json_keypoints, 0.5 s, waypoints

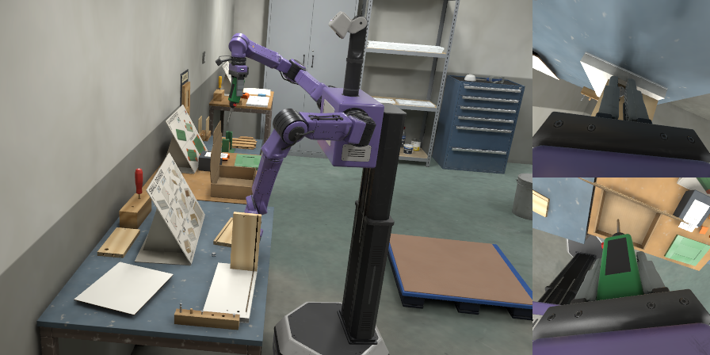R 479 -331 466, -1 1 -100, 38 -93 -1, 46. L 472 416 34, 28 66 -70, -96 14 -26, 13. Base. Camera 571 1962 878, -10 -94 -33, -99 8 7
{"right": {"points": [480.4, -331.8, 586.0, 466.6, -299.9, 466.4, 491.7, -361.1, 465.5]}, "left": {"points": [437.8, 337.6, 117.8, 456.3, 418.5, 29.5, 487.7, 414.0, 38.0]}, "base": [0.0, 0.0, 0.000]}

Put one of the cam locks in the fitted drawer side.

{"right": {"points": [479.9, -331.5, 586.8, 468.2, -304.3, 467.2, 489.5, -356.2, 466.5]}, "left": {"points": [394.7, 223.6, 196.3, 377.1, 302.1, 106.7, 394.4, 310.3, 112.7]}}
